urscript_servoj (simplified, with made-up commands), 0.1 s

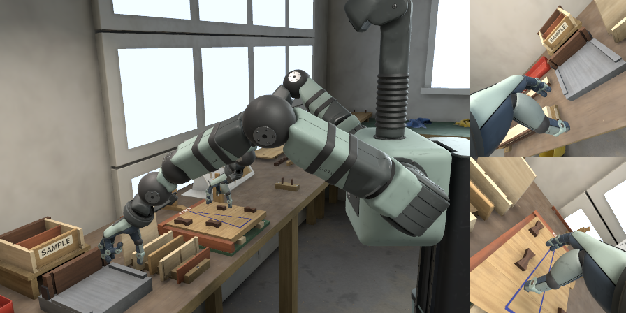R joints 143 40 9 115 34 18 -7, 502 -371 141, 1 0 -100, 89 -45 1, 73, tips 13 -2 105, 20 84 105, 6 84 105, -9 34 53. L joints 127 7 25 78 20 -12 -19, 657 120 200, 1 0 -100, -98 18 -1, 62, tips 13 -2 104, 20 -76 105, 5 -76 105, -9 -34 55. Torso joints 798. Base. Camera 325 914 642, 9 -96 -25, -100 -8 -4
right: servoj([2.4982, 0.6908, 0.1529, 2.0109, 0.5994, 0.3060, -0.1203])
right: rq_move(23)
right: set_thumb([0.013, -0.002, 0.105])
right: set_index([0.020, 0.084, 0.105])
right: set_middle([0.006, 0.084, 0.105])
right: set_ring([-0.009, 0.034, 0.053])
left: servoj([2.2130, 0.1193, 0.4420, 1.3584, 0.3415, -0.2064, -0.3373])
left: rq_move(60)
left: set_thumb([0.013, -0.002, 0.104])
left: set_index([0.020, -0.076, 0.105])
left: set_middle([0.005, -0.076, 0.105])
left: set_ring([-0.009, -0.034, 0.055])
set_torso([0.798])
set_base([0.000, 0.000, 0.0000])

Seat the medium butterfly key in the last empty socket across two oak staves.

right: servoj([2.6108, 0.6795, 0.1417, 2.0916, 0.6561, 0.2708, -0.0824])
right: rq_move(0)
right: set_thumb([0.013, -0.007, 0.105])
right: set_index([0.020, 0.086, 0.105])
right: set_middle([0.006, 0.088, 0.105])
right: set_ring([-0.009, 0.034, 0.055])
left: servoj([2.2096, 0.1175, 0.4417, 1.3522, 0.3413, -0.2091, -0.3379])
set_base([0.000, 0.000, 0.0003])
